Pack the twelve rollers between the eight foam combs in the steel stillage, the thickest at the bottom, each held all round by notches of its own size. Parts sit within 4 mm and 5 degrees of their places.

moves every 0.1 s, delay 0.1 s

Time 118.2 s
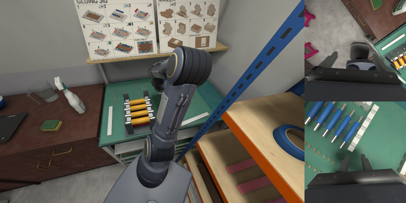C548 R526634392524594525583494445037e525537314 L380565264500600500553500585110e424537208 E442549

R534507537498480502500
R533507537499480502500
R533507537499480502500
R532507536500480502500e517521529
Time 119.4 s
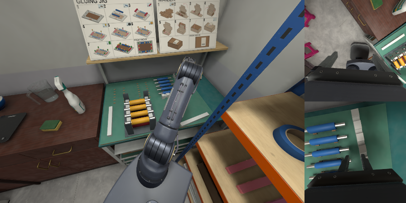C548 R563643434494595532599500517037e542564345 L380565264500600500553500585110e424537207 E442549

R500499499500499499500
hold
hold
hold
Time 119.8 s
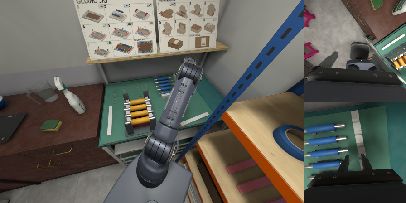C548 R563643435495595531598499518037e542565345 L380565264500600500553500585110e424537207 E442549

hold
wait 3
R505501505501497501500
R511504511502494501500
R513509513502493501500
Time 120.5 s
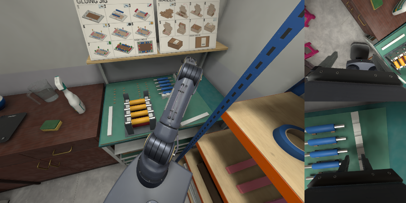C548 R566645438492594533597500524037e544568347 L380565264500600500553500585110e424537207 E442549

R510512511502494501500
R506513506
R502512501
R500507499
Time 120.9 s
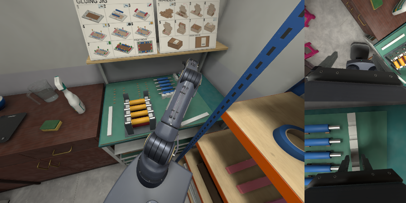C548 R568650440490594533596500527037e547575350 L380565264500600500553500585110e424537207 E442549

R500502499
hold
R500499498500500500477
hold
hold
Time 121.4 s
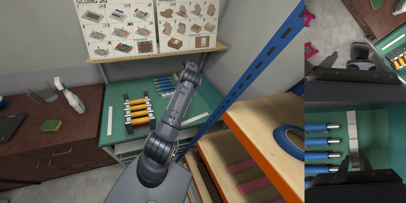C548 R568651440490594533596500527037e547575350 L380565264500600500553500585110e424537207 E442549

hold
hold
hold
R500498499
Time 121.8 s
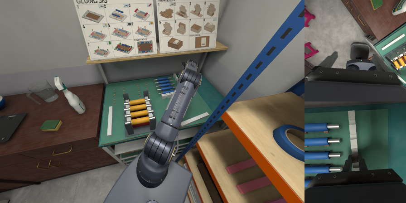C548 R568651440490594533596500527017e547575350 L380565264500600500553500585110e424537207 E442549

R500492499
R499485499
R494480497501500500500
R486477494503499500500
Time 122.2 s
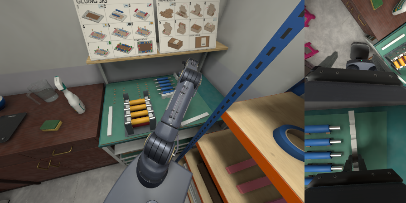C548 R567646440490594534596500527016e546572349 L380565264500600500553500585110e424537207 E442549

R476474485
R469472475
R467474465
R468479459500501500500
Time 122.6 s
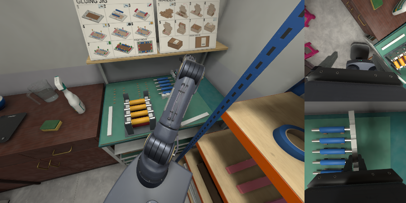C548 R555635431490593536596499528016e540556338 L380565264500600500553500585110e424537207 E442549

R469482457
R469483456499501500500
R469484454
R470485454
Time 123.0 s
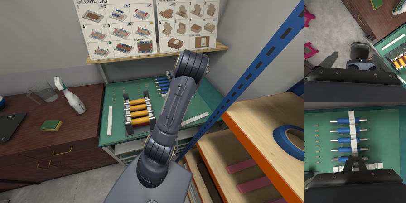C548 R541628412491593536596499527016e531541321 L380565264500600500553500585110e424537208 E442549

R470486454499501501500
R469486453
R470486453499501500500
R471486454498501500500e479488456
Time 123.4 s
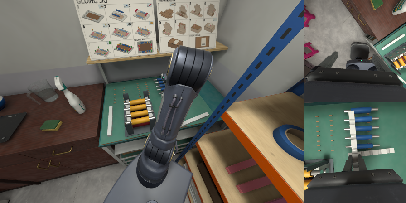C548 R528623393492593536597499525016e523533303 L380565264500600500553500585110e424537208 E442549

R470486453
R470486453
R470486454499501501500
R470486455e479502450
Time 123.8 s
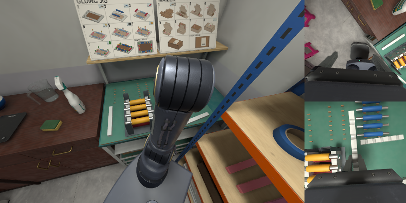C548 R515617374492594535597499524016e514530282 L380565264500600500553500585110e424538208 E442549

R470487454e479506449
R471488454499501500500
R473490459
R477493465
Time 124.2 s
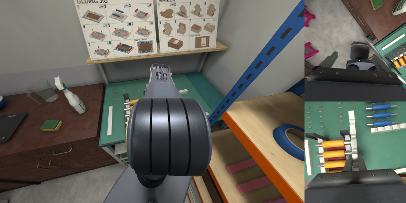C548 R503612355493594534598499522016e506534260 L380565264500600500553500585110e424538208 E442549

R485499477499500501500
R493504489
R498505497
hold
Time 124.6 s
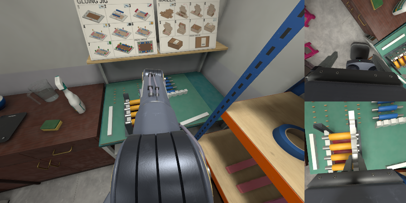C548 R498613349492594533598500522016e505537254 L380565264500600500553500585110e424538208 E442549

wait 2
R501499499
R501500499
R502506500
R502512500
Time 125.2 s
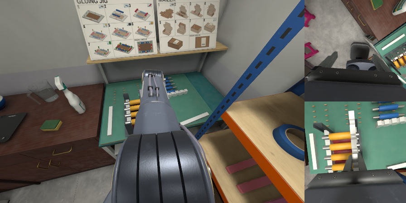C548 R498614349492594533598500522016e506536254 L380565264500600500553500585110e424538208 E442549

R502516499e497498506
R501518499
R500524500
R501529500
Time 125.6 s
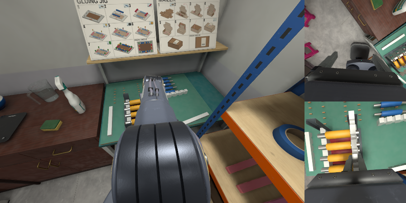C548 R498623349492594533598500522016e505535258 L380565264500600500553500585110e424537208 E442549

R501525499
R501516499500500500519
R501508499
hold
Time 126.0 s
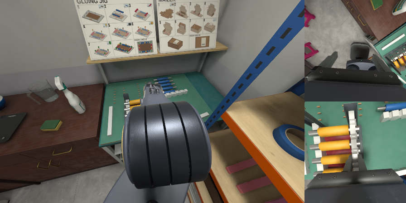C548 R499631349492594533598500522016e507533264 L380565264500600500553500585110e424537208 E442549

hold
hold
hold
hold
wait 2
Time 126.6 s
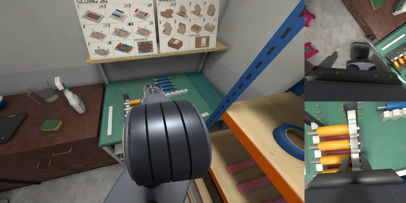C548 R499631349492594533598500522035e507533264 L380565264500600500553500585110e424538208 E442549

hold
R501500501
hold
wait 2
R501492499
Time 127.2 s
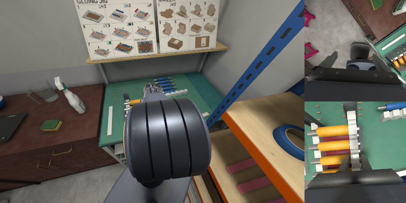C548 R499631349492594533598500522035e507533264 L380565264500600500553500585110e424538208 E442549

R502484499
R503483501500501501500
R506487504500503502500
R511492510498508504500
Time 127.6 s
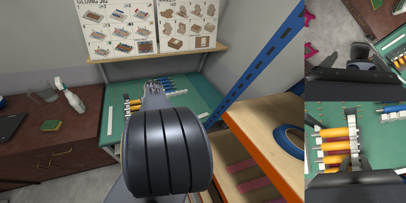C548 R499626350492594533598501521035e507534261 L380565264500600500553500585110e424538208 E442549

R517496516496512505504
R522501520495514506500e500493531
R525503522495516507500e502493535
R525505523495517507500
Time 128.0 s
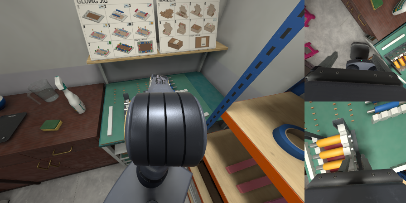C548 R507625357490595529599510503039e507531273 L380565264500600500553500585110e424537208 E442549

R525507523495517507500
R526508523495517506500
R526509523495517506500
R524509523495517506500
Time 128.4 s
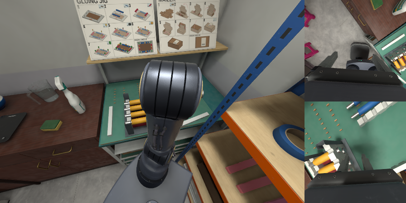C548 R519628368487596524594519474039e513530289 L380565264500600500553500585110e424537208 E442549

R524509523495518505500
R525510524495518505500
R525510523495517505500
R525510523494517504500
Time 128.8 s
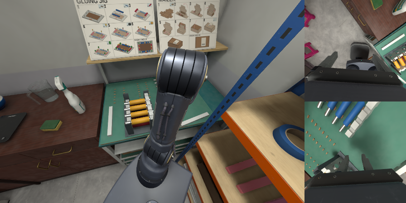C548 R527632377485597520584523451039e521533304 L380565264500600500553500585110e424538208 E442549

R525510523494518504500
R524510523494518504500
R524509523494517504500
R525510523494517504500
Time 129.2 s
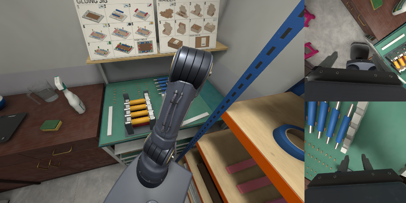C548 R539638389483598514564522427039e531539317 L380565264500600500553500585110e424538208 E442549

R524510523494517503500
R524511522494517503500e521521524
R521510520495516503500e519520521
R516507514496512502500
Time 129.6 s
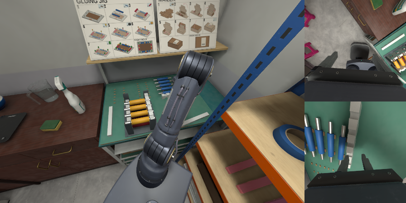C548 R548642398481598510545517413039e540548327 L380564264500600500553500585110e424537208 E442549

R509504509498507501500
R506502504499504500500
R503500501
hold
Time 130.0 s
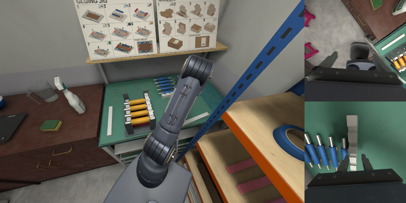C548 R552644402481598508536514408039e542551331 L380565264500600500553500585110e424537208 E442549

hold
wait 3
R499498498
hold
hold
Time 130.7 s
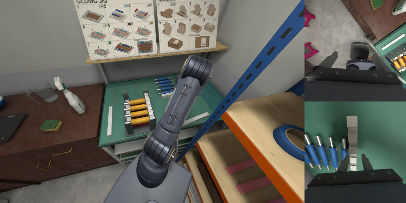C548 R552644402481598508536515408039e541551330 L380565264500600500553500585110e424537208 E442549

hold
R504502502499503501500
R508505505498505501500
R508509507498505501500
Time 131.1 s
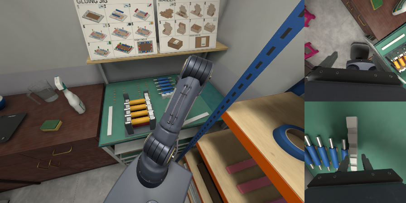C548 R553645403480598507532513406039e543553332 L380565264500600500553500585110e424537208 E442549

R506511507499505501500
R504512504
R502511501500501500500
R500507500
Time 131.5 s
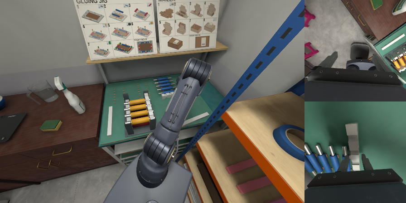C548 R555650405480598507528512405039e544556336 L380565264500600500553500585110e424537208 E442549

hold
hold
R500498498500500500475
hold
hold
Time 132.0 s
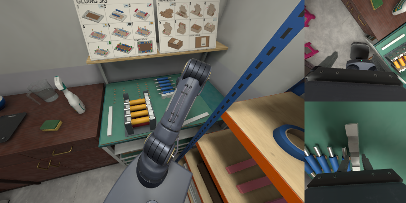C548 R555651406480598507528512405039e544557336 L380565264500600500553500585110e424537208 E442549

hold
hold
hold
R501498499
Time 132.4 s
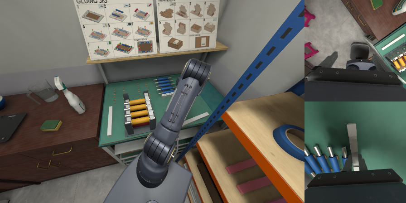C548 R555651405480598507528512405017e544557336 L380565264500600500553500585110e424537208 E442549

R501491499
R500481498
R497469495500498500500
R493460492500496500500
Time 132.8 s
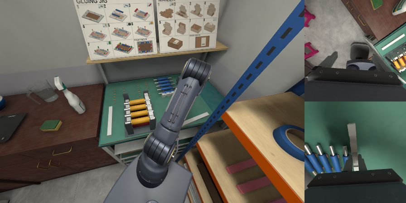C548 R554646405480598506528512405016e543554334 L380565264500600500553500585110e424537208 E442549

R483458487500491500500
R473463481499486499500
R467470477498483499500
R465476476499482499500
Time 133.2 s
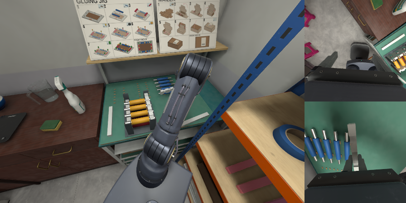C548 R546630399480598503543511410016e536545326 L380565264500600500553500585110e424537208 E442549

R464481476499481500500
R464483476499482500500
R463485475499481500500
R462486474499481499500
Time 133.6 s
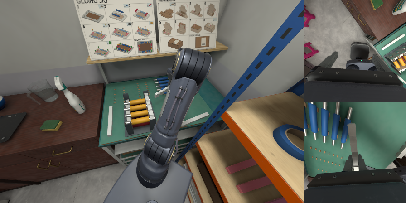C548 R530622389481598496566510425016e530539317 L380565264500600500553500585110e424537208 E442549

R462488475500482499500
R460488475500482499500
R461489475500482498500
R460490475500482498500
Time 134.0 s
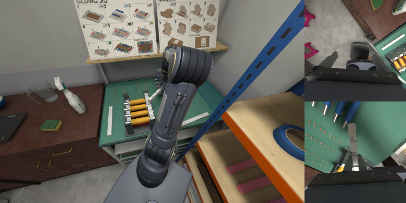C548 R513617379485599491584508446016e525535309 L380565264500600500553500585110e424537208 E442549

R460492476500482498500
R459492476500482498500
R459493475500482498500
R459493475500482499500
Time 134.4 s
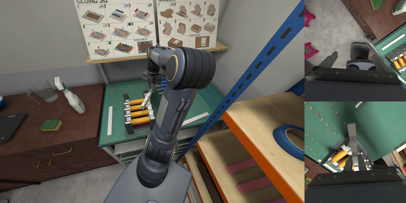C548 R494613368493599488597504474016e525534304 L380565264500600500553500585110e424537208 E442549

R459494476499482499500
R460495477498482498500
R459496477498482498500
R459497478498482499500
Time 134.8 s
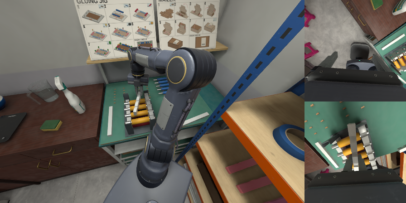C548 R478612359498599485600501497016e526535309 L380565264500600500553500585110e424537208 E442549

R463499479498484499500e501510528
R470501483499487500500e500511528
R481504489499491500500e499508521
R491506494e498505512
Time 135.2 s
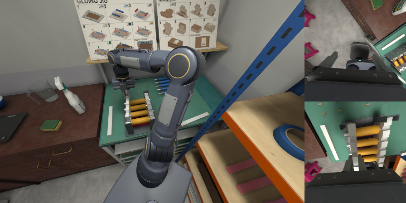C548 R463612351503599484598500520016e526539319 L380565264500600500553500585110e424537208 E442549

R497505497e499503506
R500502498
R501500499500499501500
hold
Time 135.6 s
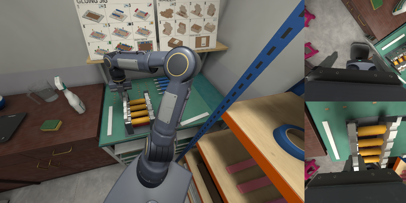C548 R462614350504599483598500521016e526539320 L380564264500600500553500585110e424537208 E442549

R501499499500500500500
hold
hold
hold
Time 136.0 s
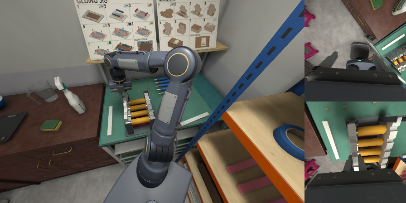C548 R462614350504598483598500522016e526539320 L380564264500600500553500585110e424537208 E442549

hold
R501505499
R501512500
R501516500
R500518499
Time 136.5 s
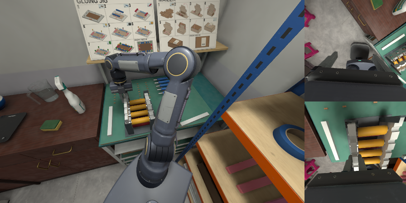C548 R462618351504598483598500522016e525540322 L380564264500600500553500585110e424537208 E442549

R501524499
R501529499
R501526499
R500517499500500500519
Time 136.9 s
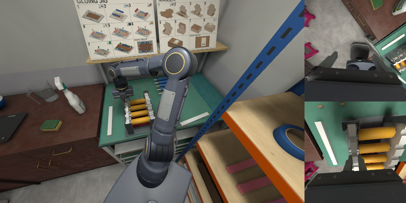C548 R462629351504598483598500522016e525543327 L380564264500600500553500585110e424537208 E442549

R500508499
hold
hold
hold
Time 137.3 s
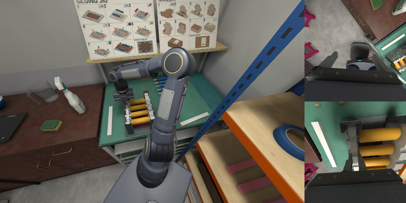C548 R462631351504598483598500522034e525543328 L380564264500600500553500585110e424537208 E442549

R501499499
hold
hold
R501491499
R501483499
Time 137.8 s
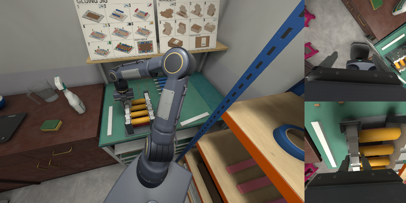C548 R462630351504598483598500522035e525543327 L380564264500600500553500585110e424537208 E442549

R503481501500501500500
R507483505501504500503
R517486512502509500500
R527488519503514500500
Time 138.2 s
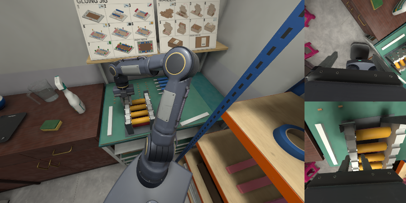C548 R466623353503599484599500515035e526540321 L380565264500600500553500585110e424537208 E442549

R533489524503518500500
R535490526503519500500
R536492527503520500500
R537493526502520500500
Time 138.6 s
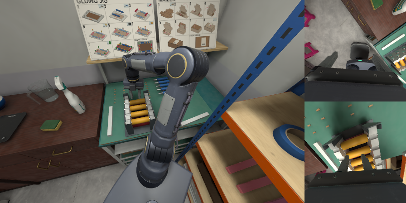C548 R480619365498599488599500488038e526537313 L380564264500600500553500585110e424537208 E442549

R537494526502520500500
R536495527502519500500
R536498527502520500500
R535502526502520500500
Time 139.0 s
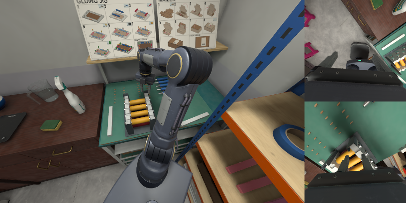C548 R495618376495599491591501460038e527536312 L380564264500600500553500585110e424537208 E442549

R534507526502520499500
R534513526502520499500
R533518525501520499500e511510519
R532521524501519498500e513512521
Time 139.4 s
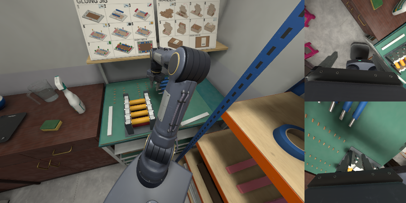C548 R511624389494600495573501432038e529539318 L380565264500600500553500585110e424538208 E442549

R533524524501520497500
R530525523501519497500
R530527524502519498500
R531528524502520498500
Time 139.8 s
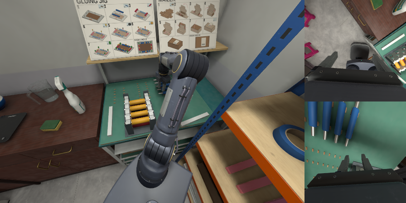C548 R524636400496600498550500414038e534546328 L380565264500600500553500585110e424537208 E442549

R531528522502519497500
R528527521501518497500
R520520516501513498500
R514514510501509499500
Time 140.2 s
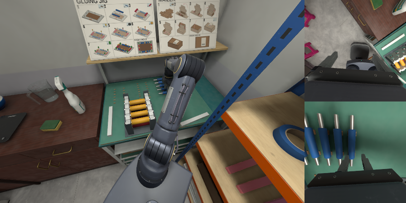C548 R534646408499600499530499405038e537554337 L380565264500600500553500585110e424537207 E442549

R507506504
R503501501501502500500
hold
R500499498
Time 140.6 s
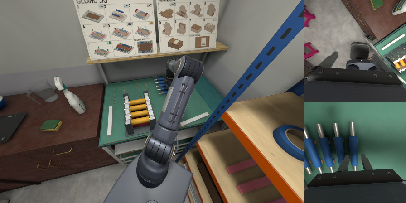C548 R536648409499600500526500403038e538555338 L380565264500600500553500585110e424537207 E442549

hold
hold
R504503502500502500500
R506508505500503500500e506509506
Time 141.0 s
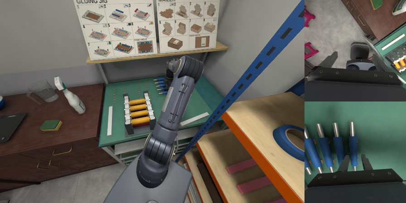C548 R537648410500600500525500403038e538556339 L380565264500600500553500585110e424537208 E442549

R505512504500503500500
R504513501
R502513499
R500511499
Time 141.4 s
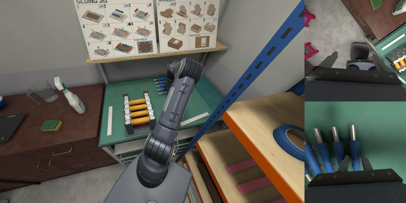C548 R538654411500600500522500403038e540559341 L380565264500600500553500585110e424537208 E442549

R500506499
hold
hold
R500499499501500500476
